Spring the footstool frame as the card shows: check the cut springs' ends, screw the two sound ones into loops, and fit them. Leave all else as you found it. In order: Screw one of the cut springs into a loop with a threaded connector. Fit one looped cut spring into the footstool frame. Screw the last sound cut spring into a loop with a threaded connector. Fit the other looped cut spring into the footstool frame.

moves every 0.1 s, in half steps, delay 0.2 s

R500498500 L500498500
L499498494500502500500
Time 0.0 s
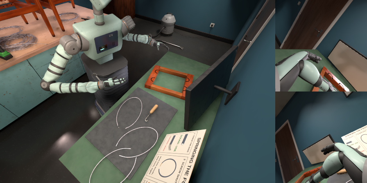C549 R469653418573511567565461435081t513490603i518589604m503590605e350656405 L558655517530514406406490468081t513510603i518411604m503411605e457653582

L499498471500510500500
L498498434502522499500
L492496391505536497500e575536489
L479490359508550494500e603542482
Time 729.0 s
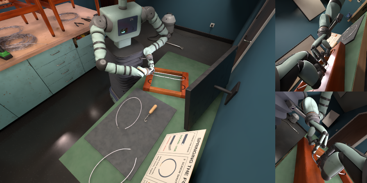C549 R533693477531590529566457562000t517537568i514541605m505536562e438640440 L533693488515581444478558578000t517463568i514459605m505463563e574655581

R493520488508500492500
R493522488508500492500
R493522488506500491500
R493522488506500491500 Li506523487
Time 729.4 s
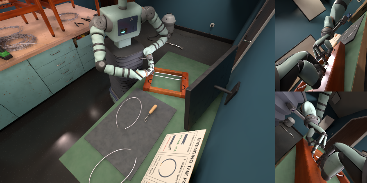C549 R533693477538585537561447558000t517537568i514542605m505536562e435646444 L533693488515581444478558578000t517463568i514460605m505463563e574655581

Ri507470481
R494520490500500500500
Li506522487
hold
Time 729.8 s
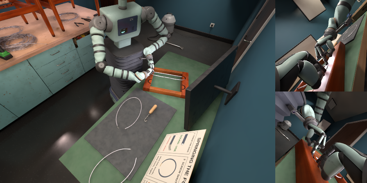C549 R532693477543580542557440556000t517537568i514542605m505536562e434650447 L533693488516581444478558578000t517463568i514460605m505463563e574655581

R496518491
Li506523487
hold
hold
hold
Li506524486
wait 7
Li506525486
hold
Li506525485
Li506524486
hold
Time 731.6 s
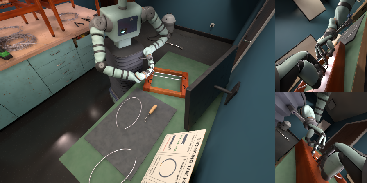C549 R532693477544579542557439555000t517537568i514543605m505536562e434651447 L533693488516581444478558578000t517463568i514460605m505463563e574655581

hold
hold
hold
hold
Li506523486
hold
hold
hold
hold
hold
hold
hold
Li506524486
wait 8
Li506525486
hold
hold
Li506524486
hold
hold
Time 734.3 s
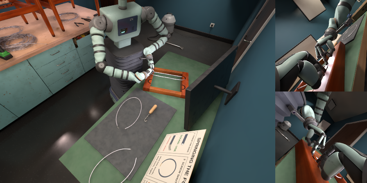C549 R532693477544579542557439555000t517537568i514543605m505536562e434651447 L533693488516581444478558578000t517463568i514460604m505463563e574655581

hold
Li506523486
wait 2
R498514493
R499510496495502505500 L502520500
R501508496
R501508496497500503500
R502506500i506477481 L500520500i506523486
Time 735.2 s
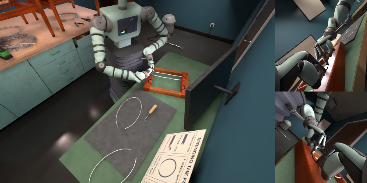C549 R533693477543581541558441556000t517537568i515536603m505536562e434650447 L533693488516581444478558578000t517463568i514460604m505463563e574655581

R500504498497500503500i506478482
R500500498497498503500i505481485
R499494496497496503500i504483486
R499490494497496503500i504484488
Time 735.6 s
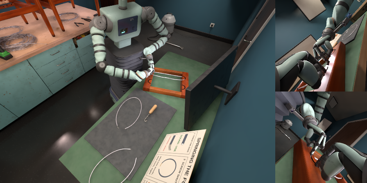C549 R534692478541582540559443557000t517537567i516529600m505536562e435649446 L533693488516581444477558578000t517463568i515461604m505463563e574655581

R502488492495496503500i504485489
R509492496495492503500i500501501
R517498496495488505500i498507505
R520498495495488505500i498509505
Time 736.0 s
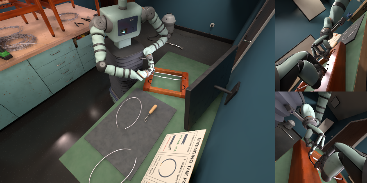C549 R534691476538584539558446561000t517535568i517525597m505536562e437646444 L533693488516582444478558578000t517463568i515462604m505463563e574655581

R518498494495490505500 Li505522487
R509502496i500503501
R502506499i500502501 Li505521488
R500508500 Li505520488
